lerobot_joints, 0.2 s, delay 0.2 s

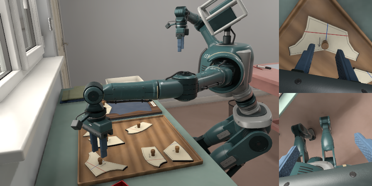R joints 145 49 -98 117 -42 103 -108, 281 -179 294, 0 0 -100, 0 -100 0, 110. L joints 100 69 -101 45 -87 91 -143, 448 651 61, 1 0 -100, 87 -49 1, 42. Torso joints 244. Base. Camera 90 1296 495, 29 -91 -31, -96 -29 -5
{"right_j1.pos": 145.4, "right_j2.pos": 48.5, "right_j3.pos": -97.8, "right_j4.pos": 116.9, "right_j5.pos": -41.7, "right_j6.pos": 103.2, "right_j7.pos": -108.3, "right_grip.pos": 100, "left_j1.pos": 100.1, "left_j2.pos": 68.8, "left_j3.pos": -100.6, "left_j4.pos": 45.2, "left_j5.pos": -86.6, "left_j6.pos": 91.1, "left_j7.pos": -143.3, "left_grip.pos": 38, "t1.pos": 243.9, "forward.pos": 0.0, "left.pos": 0.0, "turn_left.pos": 0.0}

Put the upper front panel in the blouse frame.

{"right_j1.pos": 145.4, "right_j2.pos": 48.6, "right_j3.pos": -97.8, "right_j4.pos": 116.9, "right_j5.pos": -41.7, "right_j6.pos": 103.2, "right_j7.pos": -108.3, "right_grip.pos": 100, "left_j1.pos": 96.0, "left_j2.pos": 69.3, "left_j3.pos": -100.5, "left_j4.pos": 45.6, "left_j5.pos": -85.0, "left_j6.pos": 87.3, "left_j7.pos": -143.4, "left_grip.pos": 38, "t1.pos": 243.9, "forward.pos": -0.1, "left.pos": 0.2, "turn_left.pos": 0.0}
